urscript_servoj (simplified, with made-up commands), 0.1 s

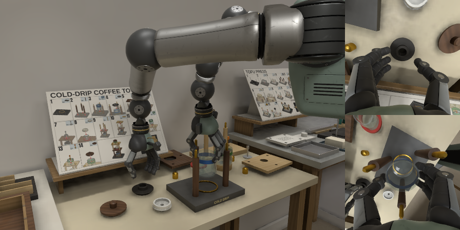R joints 110 -11 -121 101 -63 15 11, 407 40 151, 2 -18 -98, -99 -13 0, 68, tips 0 -44 145, 23 36 146, 0 42 147, -23 37 146. L joints 88 22 -112 73 -68 5 40, 603 161 78, 0 0 -100, 21 98 0, 53, tips 0 36 145, 23 -34 147, 0 -34 147, -23 -34 147. Torso joints 804. Base. Camera -13 815 466, 58 -79 -20, -81 -59 -1
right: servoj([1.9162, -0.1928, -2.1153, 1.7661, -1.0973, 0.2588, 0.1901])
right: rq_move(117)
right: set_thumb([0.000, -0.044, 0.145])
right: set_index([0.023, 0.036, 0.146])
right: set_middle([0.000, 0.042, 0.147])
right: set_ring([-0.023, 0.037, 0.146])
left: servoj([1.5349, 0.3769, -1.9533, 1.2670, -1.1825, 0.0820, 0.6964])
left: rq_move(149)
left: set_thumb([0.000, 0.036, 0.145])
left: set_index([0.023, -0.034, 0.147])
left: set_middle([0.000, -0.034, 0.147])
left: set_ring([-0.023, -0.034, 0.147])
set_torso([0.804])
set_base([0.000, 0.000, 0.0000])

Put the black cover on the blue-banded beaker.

right: servoj([1.8159, -0.1939, -2.1287, 1.7239, -1.1204, 0.1778, 0.1633])
right: rq_move(147)
right: set_thumb([0.000, -0.027, 0.143])
right: set_index([0.023, 0.029, 0.145])
right: set_middle([0.000, 0.031, 0.146])
right: set_ring([-0.023, 0.029, 0.145])
left: servoj([1.5334, 0.3761, -1.9541, 1.2656, -1.1818, 0.0818, 0.6958])
left: rq_move(147)
left: set_thumb([0.000, 0.037, 0.145])
left: set_index([0.023, -0.035, 0.147])
left: set_middle([0.000, -0.035, 0.147])
left: set_ring([-0.023, -0.035, 0.147])
set_base([0.000, 0.000, 0.0002])
